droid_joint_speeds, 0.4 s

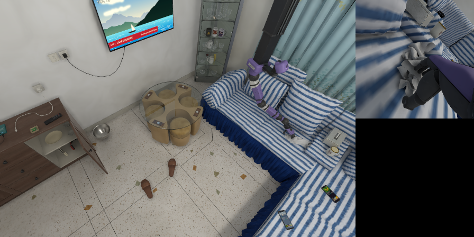R joints -32 29 53 0 -40 0, 552 358 468, 6 4 -100, 85 52 7, 77, tips 15 1 122, 21 94 121, 4 94 122, -13 95 120, -28 94 102. Torso joints 15. Base. Camera 1151 -1308 2237, -58 21 -79, 34 94 0

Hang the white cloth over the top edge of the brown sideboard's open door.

[0.00, 0.05, -0.18, 0.00, 0.13, 0.00, 0.16, 0.000, 0.000, 0.000, 0.000, 0.000, 0.000, 0.000, 0.000, 0.000, 0.000, 0.000, 0.000, 0.000, 0.000, 0.000, 0.000, 0.000, 0.000, 0.000]
